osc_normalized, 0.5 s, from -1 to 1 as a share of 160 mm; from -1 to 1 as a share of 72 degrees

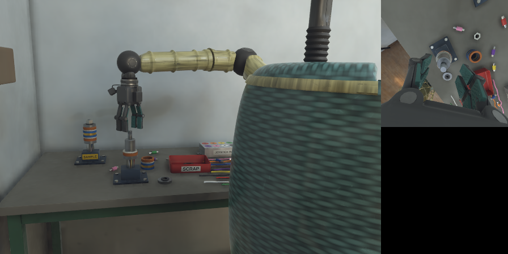R 706 -168 211, 0 1 -100, 0 -100 -1, 66. Base. Camera -58 634 433, 52 -83 -20, -85 -53 3

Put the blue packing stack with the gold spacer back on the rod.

[0.104, -0.472, 0.018, 0.000, 0.000, 0.000, -0.39, 0.000, 0.000, 0.000]
